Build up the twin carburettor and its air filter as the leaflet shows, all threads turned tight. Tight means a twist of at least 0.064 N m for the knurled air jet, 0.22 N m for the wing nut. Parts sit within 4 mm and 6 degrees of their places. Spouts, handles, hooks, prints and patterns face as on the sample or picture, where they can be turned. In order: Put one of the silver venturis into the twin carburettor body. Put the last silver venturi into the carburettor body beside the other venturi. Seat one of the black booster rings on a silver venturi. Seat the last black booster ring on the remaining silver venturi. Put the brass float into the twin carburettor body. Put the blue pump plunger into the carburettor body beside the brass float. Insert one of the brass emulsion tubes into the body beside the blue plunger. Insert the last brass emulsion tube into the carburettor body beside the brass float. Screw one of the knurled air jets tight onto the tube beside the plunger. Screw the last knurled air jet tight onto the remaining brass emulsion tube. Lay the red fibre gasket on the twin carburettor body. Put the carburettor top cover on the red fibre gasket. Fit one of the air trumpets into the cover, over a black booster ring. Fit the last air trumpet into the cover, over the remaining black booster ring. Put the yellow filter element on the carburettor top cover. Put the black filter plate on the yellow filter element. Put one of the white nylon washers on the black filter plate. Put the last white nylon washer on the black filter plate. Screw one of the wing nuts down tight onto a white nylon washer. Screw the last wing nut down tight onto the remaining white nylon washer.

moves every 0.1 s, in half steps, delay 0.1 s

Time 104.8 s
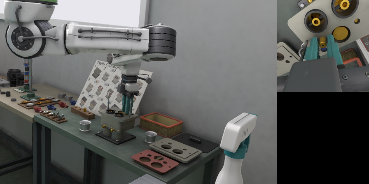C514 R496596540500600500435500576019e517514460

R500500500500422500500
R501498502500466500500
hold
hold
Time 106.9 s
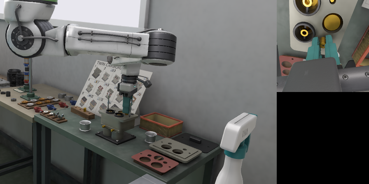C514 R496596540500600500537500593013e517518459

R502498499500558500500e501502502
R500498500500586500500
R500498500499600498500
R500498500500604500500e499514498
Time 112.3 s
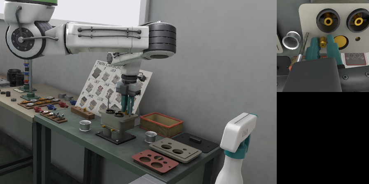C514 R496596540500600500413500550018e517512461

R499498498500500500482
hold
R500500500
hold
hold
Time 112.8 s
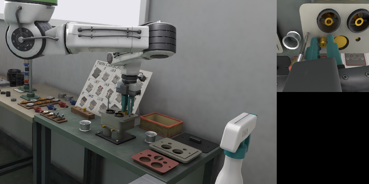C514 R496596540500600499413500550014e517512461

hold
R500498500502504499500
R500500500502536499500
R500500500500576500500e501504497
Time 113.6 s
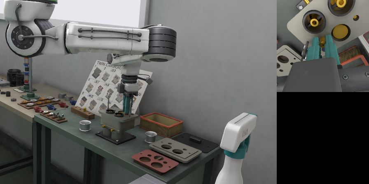C514 R496596540500600500470500595013e517515460

R500500500500582500500
R500500500500556500500
R500500500500540500500
R500498500500534500500e501502497
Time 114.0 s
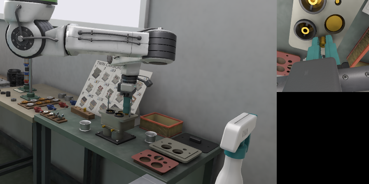C514 R496596540500600500523500597013e517517459

R500498500500534500500
R500498500500536500500
R500500500500558500500e500506500
R500500500500582500500
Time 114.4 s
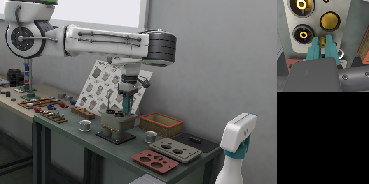C514 R496596540500600500555500584013e517518459

R500500500500578500500
R500500500500556500500
R500500500500540500500e500502500
R500500500500534500500
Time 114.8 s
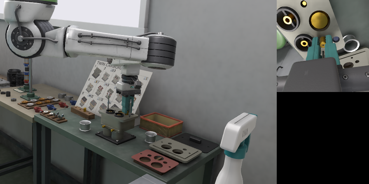C514 R496596540500600500586500551013e517521459

R500500500500534500500
R500500500500536500500
R500500500500558500500
R500500500500584500500e499512498
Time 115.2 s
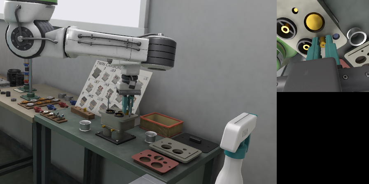C514 R496596540500600500596500529013e517521458

R500500500500600500500
R500500500500604500500
R500500500500584500500e499510498
R500500500500556500500
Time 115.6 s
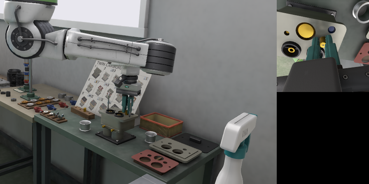C514 R496596540500600500589500455013e517525458

R500500500500538500500
R500500500500534500500
R500500500500534500500
R500500500500536500500
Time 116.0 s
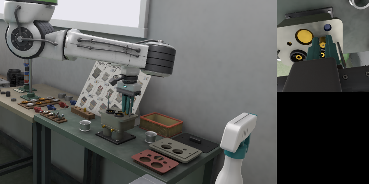C514 R496596540500600500576500435013e517526457

R500500500500558500500
R500500500500586500500e498512501
R500500500500600500500
R500500500500604500500
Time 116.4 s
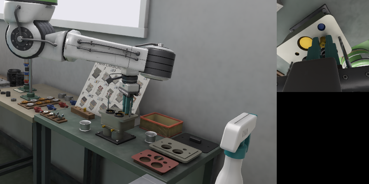C514 R496596540500600500536500407013e517529457

R500500500500606500500
R500500500500604500500e497520497
R500500500500500500500
hold
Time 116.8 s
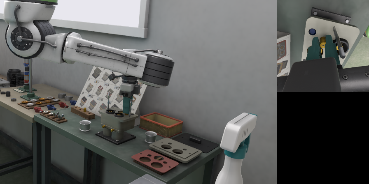C514 R496596540500600500479500402013e516533456

hold
hold
hold
R500500500500504500500
R498500501500526500500
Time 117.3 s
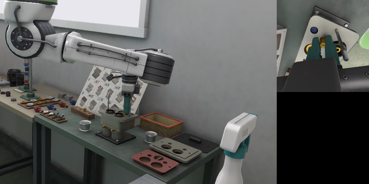C514 R496596540500600500489500401013e516532457

R497500499500550500500
R497500499500560500500
R498500501500562500500
R498500501500564500500e497514499
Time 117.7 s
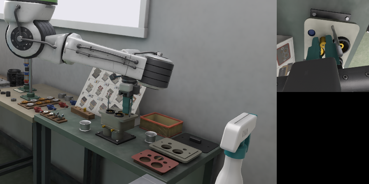C514 R496596540500600500451500413013e516536456

R498500501500560500500
R500500500500538500500
R499500498500516500500
hold
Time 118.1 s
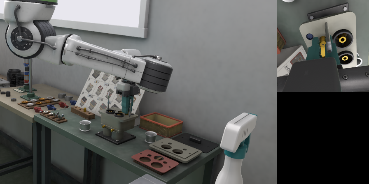C514 R496596540500600500429500430013e515538457

hold
R499500498500500500510
R499500498500500500506
hold
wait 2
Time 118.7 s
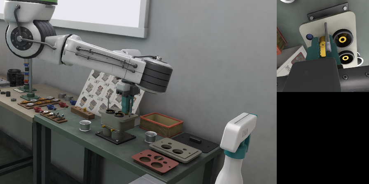C514 R496596540500600500428500430019e515538456

R500498500
hold
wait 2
R501472502500500500506
R496446508500496500500e507464510
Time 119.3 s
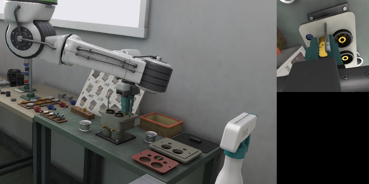C514 R496596540500600500428500430019e515538456

R484436530500486500500e508458537
R474446556500472500500e504462566
R465472574500450500500e499476582
R459496578500430500500e493488584
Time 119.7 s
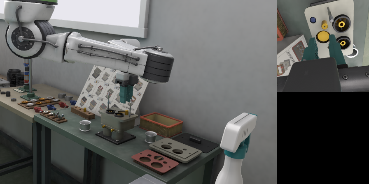C514 R492584549500600500439501420025e516529468

R459508570498420501500e488494581
R463510562500418500500e486496569
R463512556500418500500e484500564
R464512551500418500500e483500560
